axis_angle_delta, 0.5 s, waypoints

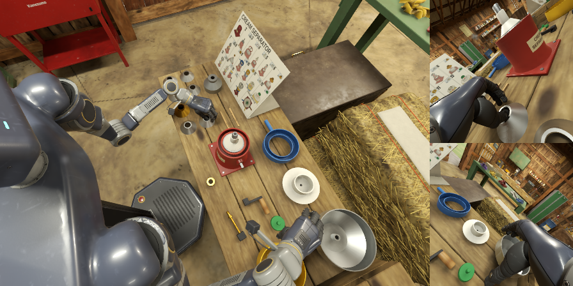R 423 -400 216, 25 0 -97, 97 0 25, 96, tips 15 -12 123, 21 106 124, 4 106 125, -13 107 122, -28 104 102. L 500 151 29, 21 -31 -93, -53 76 -37, 14, tips 15 -32 124, 24 -61 125, 6 -62 125, -10 -41 66, -21 -39 60. Base. Camera 229 -263 864, 23 32 -92, 80 -60 -1

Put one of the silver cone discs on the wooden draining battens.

right position: 0.0 0.0 0.0
left position: 0.0 0.0 -0.3; rotation: 0.80 0.50 0.32 0.6; gripper: 0.4; thumb: 0.0 -0.5 0.0; index: 0.0 0.4 0.0; middle: 0.0 0.5 0.0; ring: 0.0 0.0 0.0; little: 0.0 0.0 0.0
base: 0.0 0.0 0.0
